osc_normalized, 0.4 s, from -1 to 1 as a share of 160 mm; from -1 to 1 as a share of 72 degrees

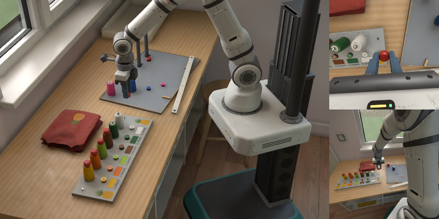R 499 -139 133, 0 -1 -100, -57 -82 1, 23. Base. Camera 820 1350 1176, -24 -76 -60, -95 32 -2

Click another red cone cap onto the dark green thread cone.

[0.365, 0.427, -0.022, 0.000, 0.000, 0.000, 0.69, 0.000, 0.000, 0.000]
